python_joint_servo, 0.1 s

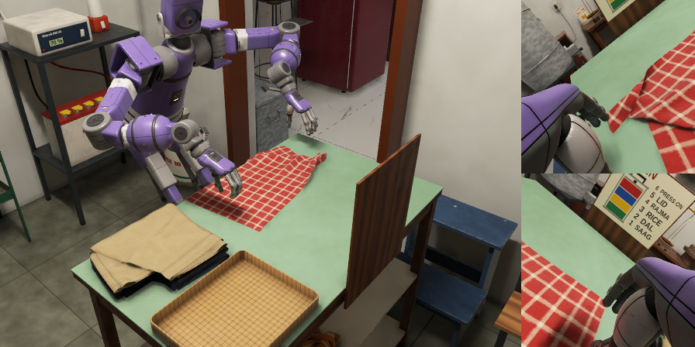R joints 87 62 -52 100 57 -55 26, 619 -294 892, 17 3 -99, 97 18 17, 44, tips 15 17 124, 21 77 126, 4 76 125, -12 77 122. L joints 125 61 -103 125 45 -63 73, 528 182 882, 9 -1 -100, -99 9 -9, 90, tips 15 5 125, 21 -99 125, 4 -99 125, -12 -100 122. Torso joints 352. Base. Camera 1539 -1178 1766, -56 63 -54, 75 66 -2
right.servo_j([1.515, 1.082, -0.914, 1.738, 0.989, -0.957, 0.448])
right.gripper.move(0.044)
right.move_thumb(0.015, 0.017, 0.124)
right.move_index(0.021, 0.077, 0.126)
right.move_middle(0.004, 0.076, 0.125)
right.move_ring(-0.012, 0.077, 0.122)
left.servo_j([2.182, 1.057, -1.800, 2.176, 0.785, -1.095, 1.268])
left.gripper.move(0.090)
left.move_thumb(0.015, 0.005, 0.125)
left.move_index(0.021, -0.099, 0.125)
left.move_middle(0.004, -0.099, 0.125)
left.move_ring(-0.012, -0.100, 0.122)
torso.move(0.352)
base.move(0.000, 0.000, 0.000)

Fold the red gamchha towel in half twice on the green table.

right.servo_j([1.517, 1.071, -0.916, 1.722, 0.989, -0.956, 0.440])
right.move_index(0.021, 0.077, 0.125)
left.servo_j([2.179, 1.049, -1.801, 2.161, 0.787, -1.088, 1.264])
left.move_index(0.021, -0.100, 0.125)
left.move_middle(0.004, -0.099, 0.126)
base.move(-0.033, 0.000, 0.000)
